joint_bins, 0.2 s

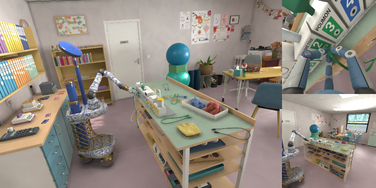R joints -49 39 -55 118 -31 -27 -133, 668 25 908, 84 -4 -54, -53 -14 -83, 11, tips 0 -11 145, 12 7 146, -13 7 146. Torso joints 440. Base. Camera 254 -1925 1660, 21 91 -36, 96 -26 -8

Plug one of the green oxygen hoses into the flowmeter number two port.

112 140 115 120 132 148 116 21 128 131 126 124 127 124 132 126 124 128 128 128 128
